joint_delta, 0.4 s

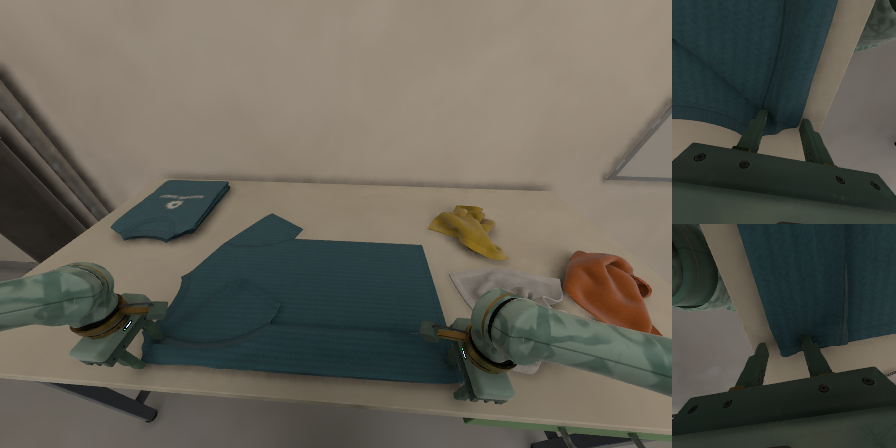R joints 67 54 -82 134 98 -108 20, 334 -201 842, -1 1 -100, 100 4 -1, 46. L joints 40 95 -61 127 96 -75 -29, 308 424 841, 0 0 -100, -100 -5 0, 46. Torso joints 295. Base. Head 7 40. Camera 168 10 1340, 76 9 -64, 12 -99 0

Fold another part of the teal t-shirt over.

R519503502511526488513500 L507511511508522487500500 B500500500 E501500
